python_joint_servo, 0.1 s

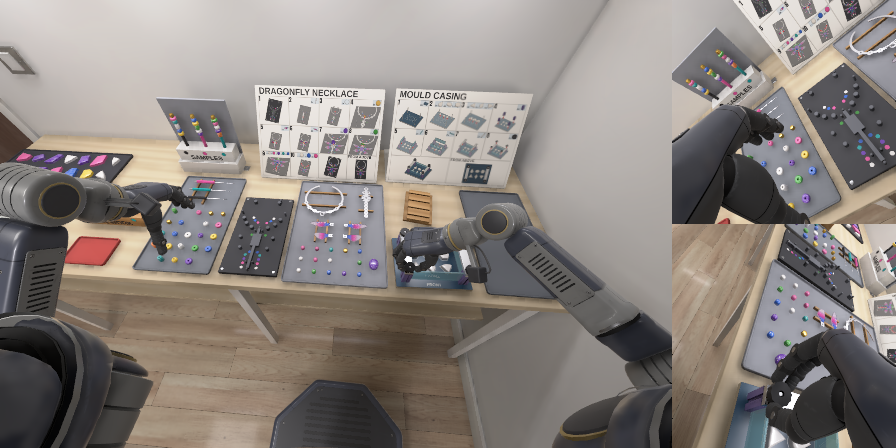R joints 62 58 -92 96 85 -66 -50, 432 -152 83, 0 -1 -100, 20 98 0, 19, tips 15 31 124, 24 65 125, 6 65 125, -10 41 57, -21 40 52. L joints 89 53 -61 119 58 -92 9, 403 369 230, 0 0 -100, -100 0 0, 96, tips 15 12 123, 21 -106 124, 4 -106 125, -13 -107 122, -28 -104 102. Torso joints 660. Base. Camera 106 7 664, 60 5 -79, 9 -100 0
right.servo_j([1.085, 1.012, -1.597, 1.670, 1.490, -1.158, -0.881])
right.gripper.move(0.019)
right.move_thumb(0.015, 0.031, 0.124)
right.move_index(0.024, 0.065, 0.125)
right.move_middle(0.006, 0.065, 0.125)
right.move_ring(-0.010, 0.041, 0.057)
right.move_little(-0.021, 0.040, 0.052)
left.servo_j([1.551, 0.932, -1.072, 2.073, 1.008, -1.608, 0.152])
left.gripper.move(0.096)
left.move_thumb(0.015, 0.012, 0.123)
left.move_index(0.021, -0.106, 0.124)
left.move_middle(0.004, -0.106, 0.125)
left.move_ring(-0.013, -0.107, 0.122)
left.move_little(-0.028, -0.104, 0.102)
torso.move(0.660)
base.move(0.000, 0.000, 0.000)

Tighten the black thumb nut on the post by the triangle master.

right.servo_j([1.211, 0.949, -1.688, 1.855, 1.131, -1.027, -0.321])
right.gripper.move(0.004)
right.move_thumb(0.016, 0.041, 0.121)
right.move_index(0.023, 0.060, 0.124)
right.move_middle(0.006, 0.059, 0.122)
right.move_little(-0.021, 0.041, 0.051)
left.servo_j([1.550, 0.932, -1.073, 2.072, 1.006, -1.607, 0.153])
